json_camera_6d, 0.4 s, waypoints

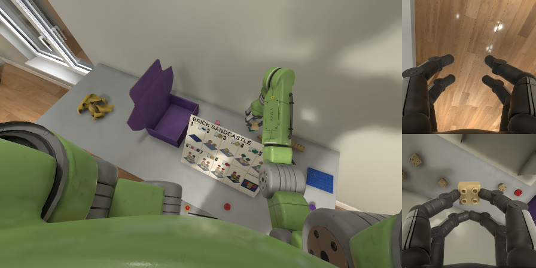R 244 -58 746, 0 44 90, -100 0 -1, 24, tips 18 -19 146, 18 21 146, -18 5 141, -18 -5 141. L -496 272 596, 0 46 89, -17 88 -45, 46, tips 18 31 147, 18 -31 147, -18 -31 147, -18 31 147. Base. Camera 876, 0 -45 -89
{"right": {"position": [0.244, -0.058, 0.746], "rotation": [0.004, 0.899, -0.437, -1.000, 0.002, -0.006], "gripper": 0.024, "thumb": [0.018, -0.019, 0.146], "index": [0.018, 0.021, 0.146], "middle": [-0.018, 0.005, 0.141], "ring": [-0.018, -0.005, 0.141]}, "left": {"position": [-0.496, 0.272, 0.596], "rotation": [0.985, 0.156, -0.078, -0.174, 0.877, -0.448], "gripper": 0.046, "thumb": [0.018, 0.031, 0.147], "index": [0.018, -0.031, 0.147], "middle": [-0.018, -0.031, 0.147], "ring": [-0.018, 0.031, 0.147]}, "base": [0.000, 0.000, 0.000]}

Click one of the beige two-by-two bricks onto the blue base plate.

{"right": {"position": [0.281, -0.044, 0.806], "rotation": [-0.034, 0.890, -0.454, -0.999, -0.029, 0.017], "gripper": 0.011, "thumb": [0.018, 0.013, 0.129], "index": [0.018, -0.025, 0.118], "middle": [-0.018, -0.023, 0.122], "ring": [-0.018, 0.023, 0.122]}, "left": {"position": [-0.496, 0.272, 0.596], "rotation": [0.985, 0.156, -0.079, -0.175, 0.876, -0.449], "gripper": 0.046, "thumb": [0.018, 0.030, 0.146], "index": [0.018, -0.031, 0.147], "middle": [-0.018, -0.031, 0.147], "ring": [-0.018, 0.031, 0.147]}, "base": [0.000, 0.000, 0.000]}
